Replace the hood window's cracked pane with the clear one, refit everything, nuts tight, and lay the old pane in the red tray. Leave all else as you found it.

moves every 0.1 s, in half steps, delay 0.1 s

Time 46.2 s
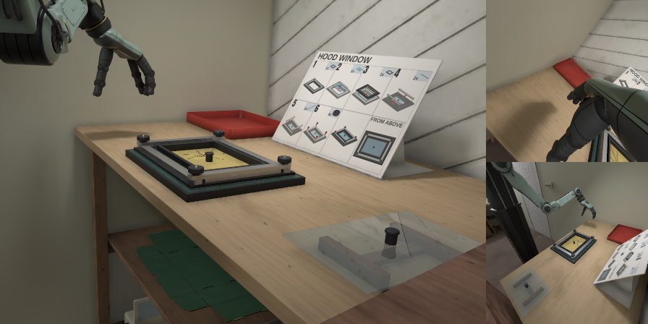C515 R420537558500600500573500568115t519487648i527625649m505626650r484626645e408503451

hold
R500496496500498500500t500503501i500496501m500496500r500496500
R499490492500494500500t500507501i500493501m500493500r500493500
R498492480500484500500t500510501i500491500m500490500r500490500
R496496465500472500500t500511500i500491500m500489500r500490500
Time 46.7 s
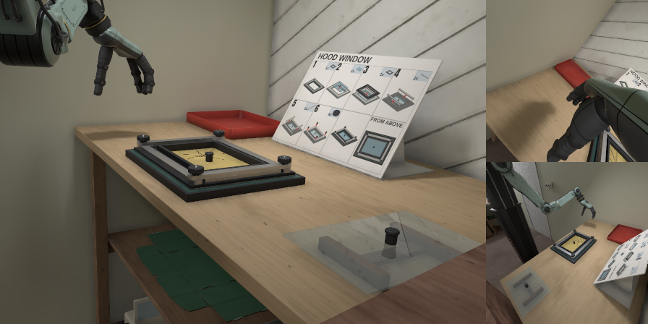C515 R420536557500600500570500571108t520492649i527619650m505620650r484621645e408503450

R494498457500468500500t500510500i500490500m500489500r500489500
R494498457500466500500t500510500i500490500m500489500r500489500
R494500457500464500500t500511500i500489500m500490500r500489500
R492502457500464502500t500511500i500489500m500489500r500490500
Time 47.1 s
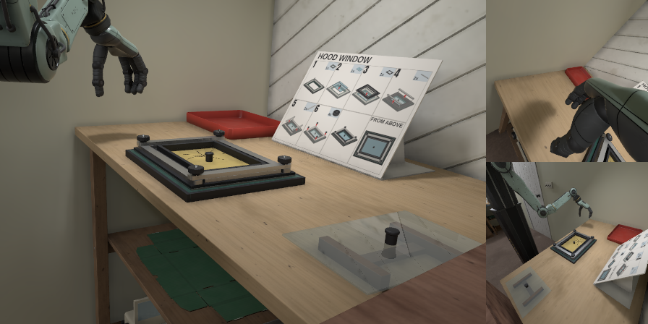C515 R419535546501600501547499588078t520507649i527604650m505605650r484605645e411511437

R494502457500466502500t500511500i500489500m500489500r500490500
R494500457500466500500t500510500i500489500m500489500r500489500
R494500457498466500500t500509500i500489500m500489500r500489500
R494500457498466502500t500509500i500495500m500495500r500495500
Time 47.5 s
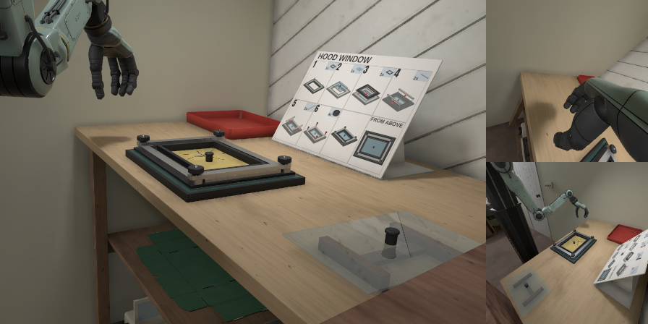C515 R417535538501600501525499597055t520519649i527592650m505592650r484593645e413514430

R494500461498470502500t500502500i500496500m500495500r500495500
R495500469500476500500t500503500i500498500
R498500482500484500500t500503499i500496499
Rt501516497i500490498m500495499
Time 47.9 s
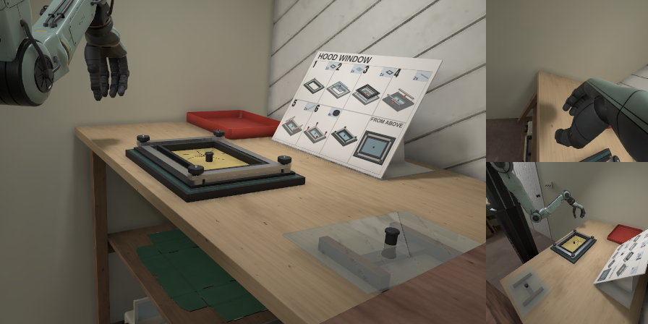C515 R416535530501600501504499600043t520524649i527586650m505586650r484587645e415516423

R500502498t500502500i501500500m500499500
Ri500503501m500501500
hold
B500500499
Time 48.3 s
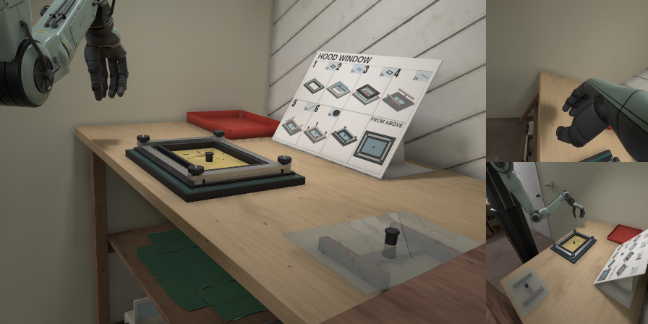C515 R416535529500600500502500600038t519528649i527585650m505585650r484586645e415517422

B500500495
Rt500499500 B500500489
B500500483
B500500478
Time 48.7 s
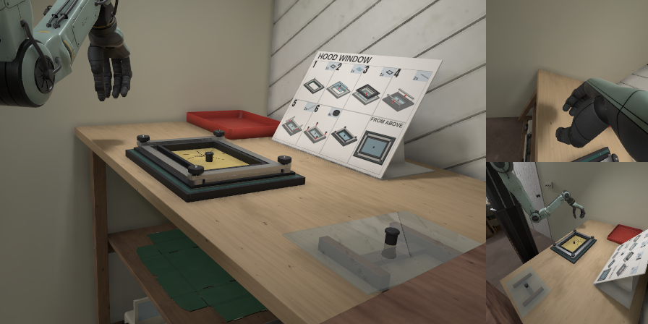C515 R421535529500600500505500600040t519527649i527585650m505586650r484586645e416516422

R502500500 B500500474
B500500469
B500500464
B500500460
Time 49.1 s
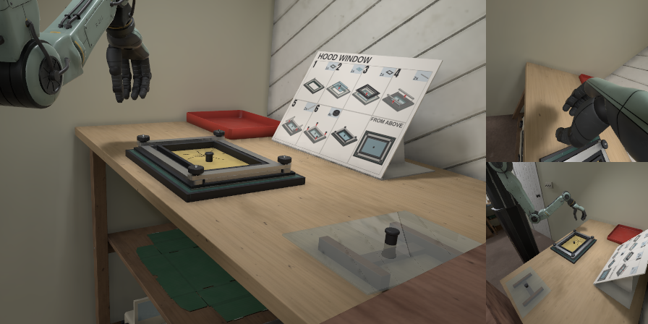C515 R435535526500600500515500599040t519527649i527585650m505586650r484586645e420516420

B500500455
B500500451
B500500448
R502500498 B500500445
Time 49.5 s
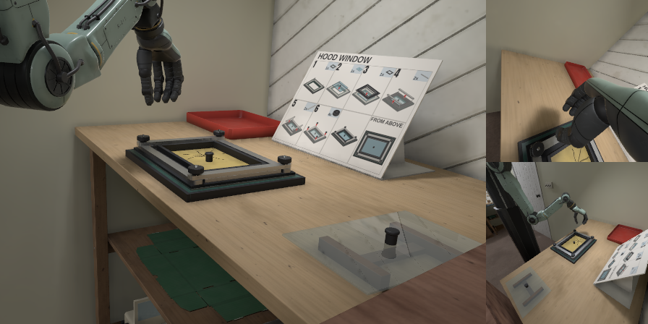C515 R453535520500600500527500596040t519527649i527585650m505586650r484586645e424516417

B500500442
B500500439
B500500437
B500500435
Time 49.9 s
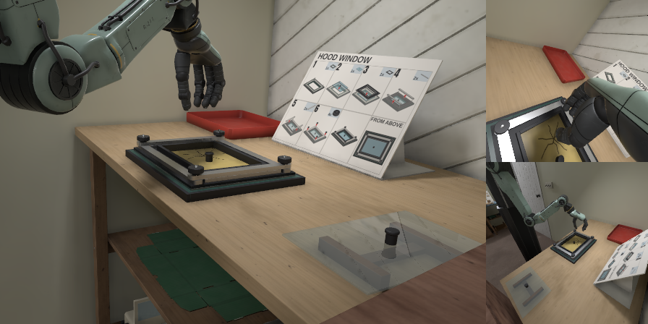C515 R478536508500600500544500590040t519527649i527585650m505586650r484586645e430516412

B500500433
B500500431
B500500431
B500500431
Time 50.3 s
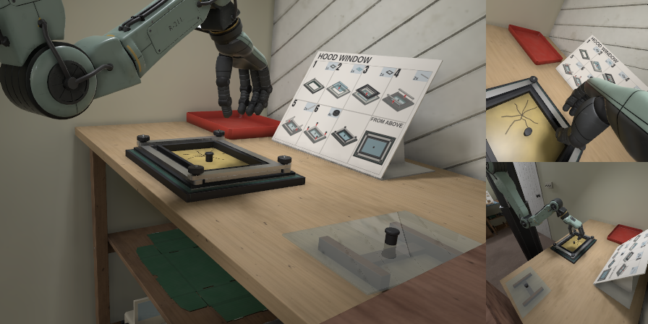C515 R506536485500600500564500577040t519527649i527585650m505586650r484586645e438516403

B500500432
B500500432
B500500433
B500500434
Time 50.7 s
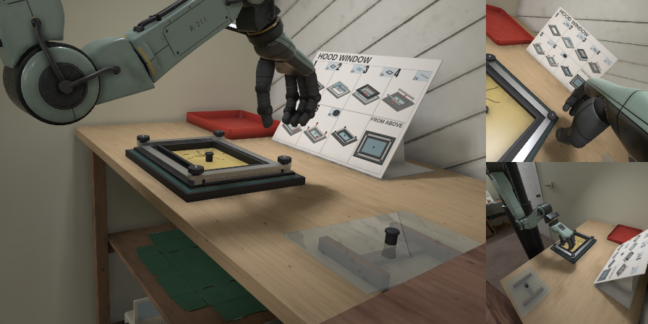C515 R525536460500600500579500561040t519527649i527585650m505586650r484586645e441516394

B500500436
B500500438
B500500441
B500500443
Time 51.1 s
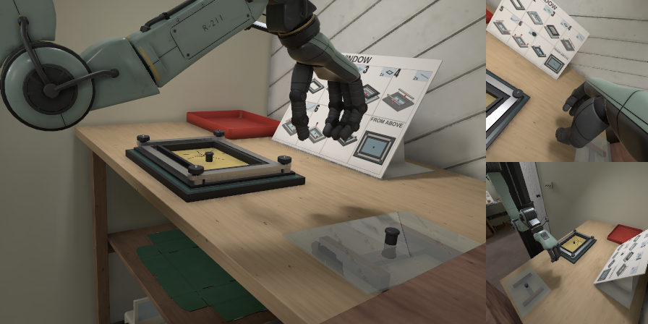C515 R537535438500600500588500547040t519527649i527585650m505586650r484586645e443516387

B500500446
B500500450
B500500454
B500500458
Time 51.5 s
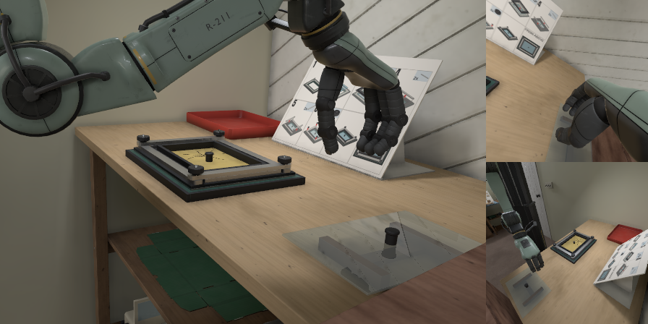C515 R545535414500600500595500532040t519527649i527585650m505586650r484586645e443516380

R500500502 B500500462
B500500467
B500500472
B500500477
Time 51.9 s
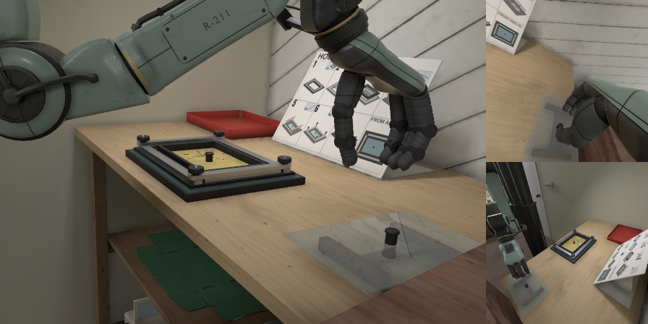C515 R548536396500600500598500520040t519527649i527585650m505586650r484586645e443516374

B500500482
R500498502 B500500487
B500500492
R500500502 B499500497
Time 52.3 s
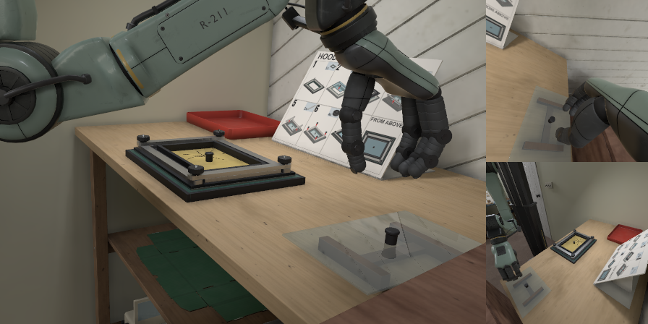C515 R548535390500600500599500516040t519527649i527585650m505586650r484586645e443516372

B493500500
B483500501
B472500500
B463500500
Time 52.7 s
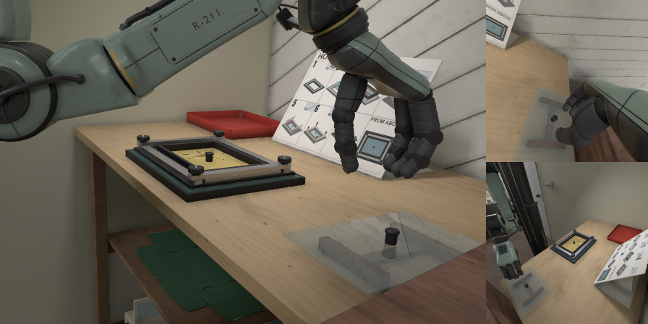C515 R543536394500600500599500516040t519527649i527585650m505586650r484586645e437516376

B455500500
R498498502500500500500 B449500500
B445500500
B443500500
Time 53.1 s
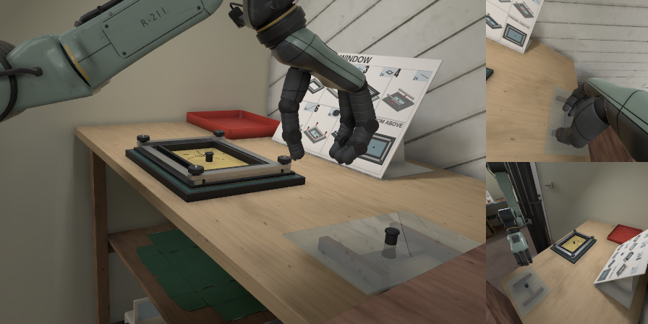C515 R528535405500600500599500516040t519527649i527585650m505586650r484586645e424516385

B444500500
B448500500
B454500500
R502502496 B461500500
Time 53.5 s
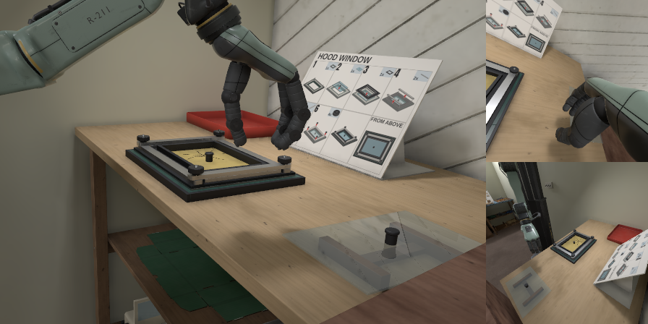C515 R508535420500600500599500516040t519527649i527585650m505586650r484586645e405516400

B470500500
B481500500
B492500501
B499500503
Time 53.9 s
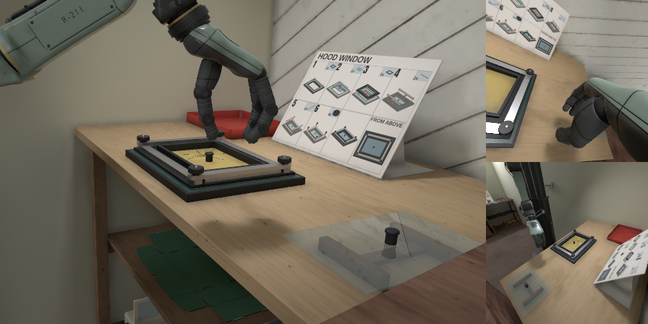C515 R498535427501600500599500516040t519527649i527585650m505586650r484586645e393516408

B501500508
B500500515
B500500521
R498498504 B500500527
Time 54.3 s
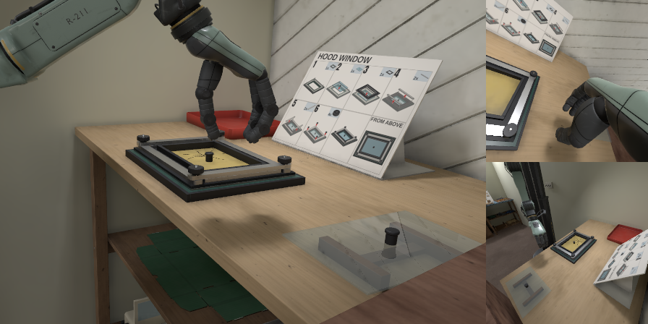C515 R499536431500600500598500519040t519527649i527585650m505586650r484586645e393516409

R500500502 B500500533
B500500538
B500500543
B500500548
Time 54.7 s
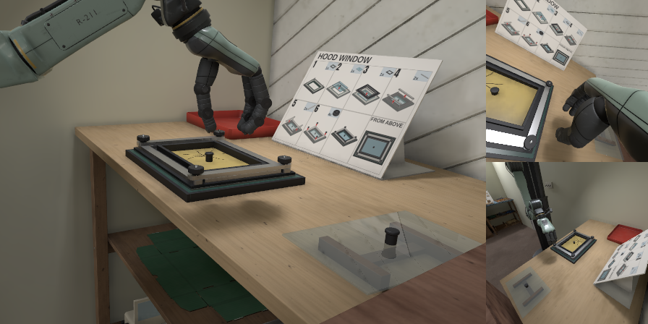C515 R496535450500600500595500531040t519527649i527585650m505586650r484586645e394516415

B500500552
R500500502 B500500555
R500500502 B500500559
B500500562
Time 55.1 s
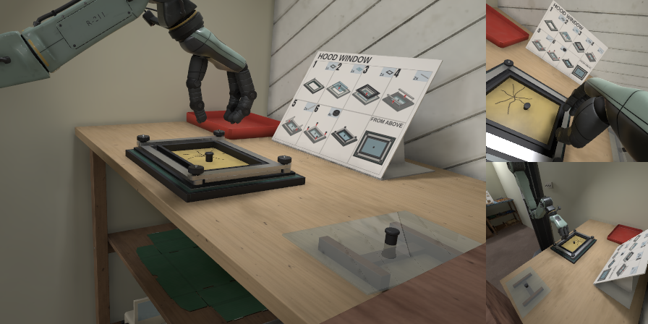C515 R488535475500600500588500547040t519527649i527585650m505586650r484586645e394516423

B500500564
B500500566
B500500567
B500500568
